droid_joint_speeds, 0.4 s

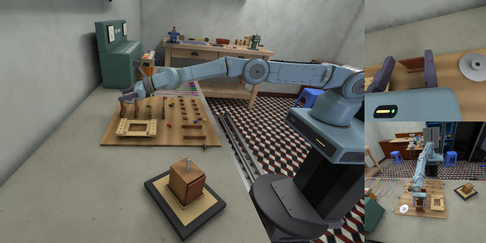R joints 6 84 13 23 14 5 149, 968 -41 94, 94 3 -35, 3 -100 0, 58. Torso joints 501. Base. Camera 811 647 377, -11 -85 -51, -99 7 9

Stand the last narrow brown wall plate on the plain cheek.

[-0.02, 0.01, -0.03, -0.01, 0.01, 0.00, 0.02, 0.20, 0.000, 0.000, 0.000, 0.000]
